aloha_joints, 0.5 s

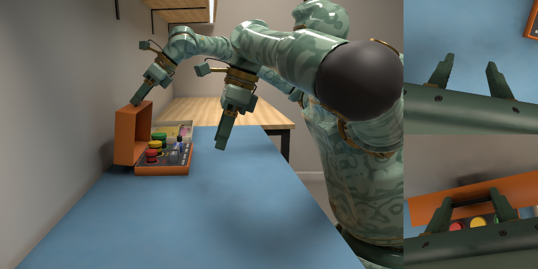R joints 147 7 -103 70 -118 84 -143, 746 -5 978, 67 5 -74, 7 -100 0, 60. L joints 153 59 -95 130 -114 116 -143, 492 236 917, 32 3 -95, 7 -100 -1, 53. Torso joints 70. Base. Camera 467 865 1087, 10 -96 -24, -99 -10 -3
[2.676, 1.024, -1.652, 2.272, -1.983, 2.022, -2.502, 0.48, 2.560, 0.119, -1.797, 1.214, -2.060, 1.466, -2.495, 0.54, 0.070, 0.000, 0.000, 0.000]

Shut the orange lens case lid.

[2.677, 1.024, -1.651, 2.273, -1.983, 2.023, -2.502, 0.48, 2.622, 0.214, -1.797, 1.503, -2.111, 1.496, -2.306, 0.49, 0.070, 0.000, 0.000, 0.000]
